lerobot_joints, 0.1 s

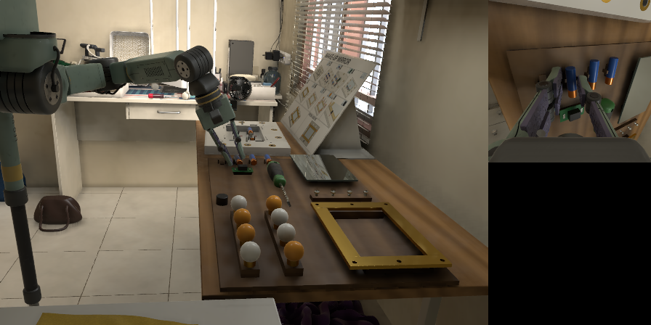R joints -85 86 80 132 105 84 41, 664 128 34, 42 2 -91, 90 5 42, 22. Torso joints 591. Base. Camera 612 -876 366, 7 94 -33, 100 -6 5
{"j1.pos": -85.1, "j2.pos": 85.8, "j3.pos": 79.8, "j4.pos": 131.8, "j5.pos": 105.4, "j6.pos": 84.0, "j7.pos": 40.8, "grip.pos": 19, "t1.pos": 590.9, "forward.pos": 0.0, "left.pos": 0.0, "turn_left.pos": 0.0}

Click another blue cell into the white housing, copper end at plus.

{"j1.pos": -85.2, "j2.pos": 85.7, "j3.pos": 79.9, "j4.pos": 131.7, "j5.pos": 105.4, "j6.pos": 83.9, "j7.pos": 41.1, "grip.pos": 0, "t1.pos": 590.8, "forward.pos": -0.1, "left.pos": 0.2, "turn_left.pos": 0.0}
